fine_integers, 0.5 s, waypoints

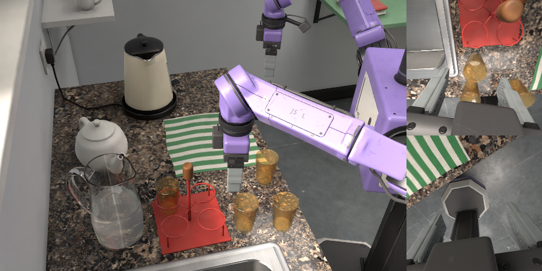R 391 -164 1092, 0 0 -100, 0 -100 0, 94. L 459 318 1104, 1 0 -100, 12 -99 0, 74. Base. Camera 430 988 1764, 11 -76 -64, -99 -14 0
39139,-16423,109216,-31387,-14,-2,9400,45949,31770,110360,31347,1959,120,7412,0,0,0

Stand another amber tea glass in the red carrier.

39156,-16364,109220,-31401,-14,-17,9400,33371,28964,103332,31338,1950,-29,8012,21,0,0
